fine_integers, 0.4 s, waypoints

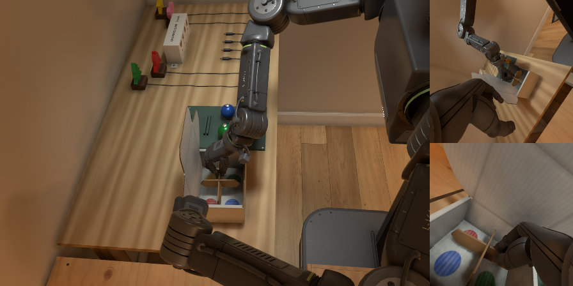R 496 39 65, -6 12 -99, 100 -3 -6, 0, tips 13 32 105, 21 42 106, 6 44 104, -8 36 47, -18 35 42. L 508 301 260, 34 -4 -94, 12 99 0, 24, tips 13 -14 104, 13 -65 105, 5 -36 62, -9 -34 56, -18 -32 50. Base. Camera 344 646 983, 15 -61 -78, -99 -12 -10
49630,3929,6492,-21633,-20970,-703,0,1337,3248,10455,2126,4247,10559,606,4377,10381,-812,3585,4690,-1821,3498,4243,50762,30078,25954,1746,27880,-297,2425,1306,-1379,10430,1316,-6503,10546,519,-3627,6202,-864,-3354,5569,-1808,-3235,4969,0,0,0

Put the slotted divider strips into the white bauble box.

49581,3940,5749,-21635,-20969,-682,0,1773,4945,9753,1967,3832,10357,481,3725,10029,-818,3599,4668,-1794,3501,4242,50764,30060,25952,1746,27881,-297,2428,1379,-1438,10390,1372,-6517,10593,520,-3627,6212,-869,-3347,5574,-1779,-3239,4971,17,9,-3
